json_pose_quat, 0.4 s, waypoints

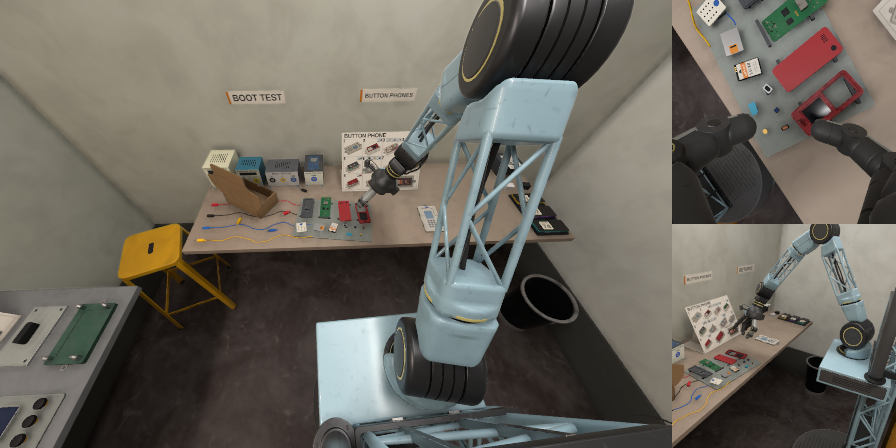R 654 15 962, 15 43 -89, 74 -64 -19, 51, tips 0 -38 161, 30 124 157, 0 36 162, -30 124 157. Camera 15 196 1639, 61 -6 -79, -9 -100 0
{"arm": {"position": [0.654, 0.015, 0.962], "rotation": [0.173, -0.893, -0.384, -0.157], "gripper": 0.051, "thumb": [0.000, -0.038, 0.161], "index": [0.030, 0.124, 0.157], "middle": [0.000, 0.036, 0.162], "ring": [-0.030, 0.124, 0.157]}}

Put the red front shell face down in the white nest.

{"arm": {"position": [0.685, 0.007, 0.906], "rotation": [0.096, -0.971, -0.209, -0.061], "gripper": 0.050, "index": [0.030, 0.125, 0.157], "middle": [0.000, 0.036, 0.163], "ring": [-0.030, 0.125, 0.157]}}
